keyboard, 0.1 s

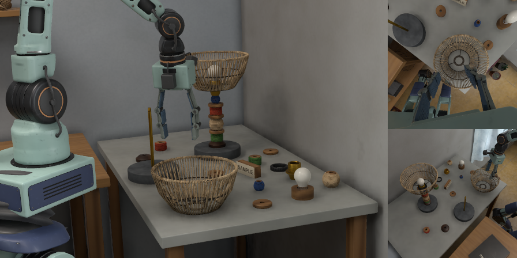R -55 402 1620, 4 99 11, 95 0 -32, 72. Base. Camera 1350, -1 24 97, 100 4 0

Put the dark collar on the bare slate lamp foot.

> d1 f7 w22 i1 q3
